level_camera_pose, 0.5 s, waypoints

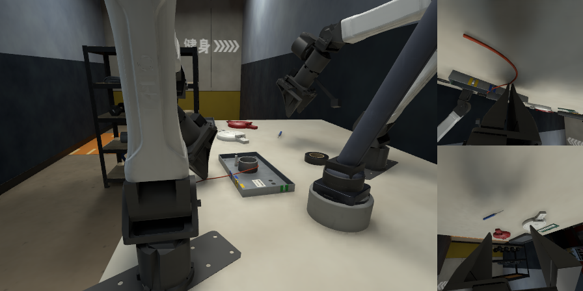R 263 125 797, -38 82 44, -69 6 -72, 75. L -36 227 497, 54 74 40, -65 7 75, 4. Camera 241, 0 30 96, 100 0 0
R566531449462582544431506428075 L491557374554574540435507575004

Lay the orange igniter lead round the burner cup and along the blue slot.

L492556373554574539434509575032
